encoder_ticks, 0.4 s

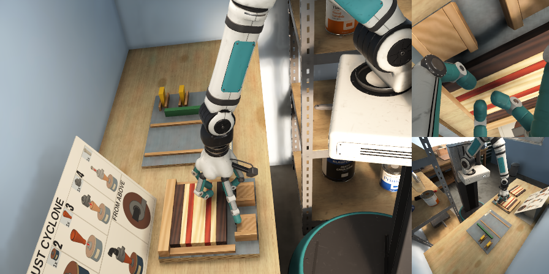R joints -30 33 125 -5 14 12, 445 221 67, 12 5 -99, 91 39 13, 27, tips 0 -22 132, 113 -37 128, 13 18 132, -13 17 132, -112 -37 129. Torso joints 715. Base. Camera 116 982 985, 30 -69 -66, -95 -28 -14
1703,2421,3475,1994,2211,2184,27,0,-22,132,113,-37,128,13,18,132,-13,17,132,-112,-37,129,715,0,0,2048

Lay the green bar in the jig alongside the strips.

1846,2425,3464,2088,2234,1752,18,0,-16,129,108,-35,133,9,12,129,-9,12,129,-110,-36,132,715,0,0,2048
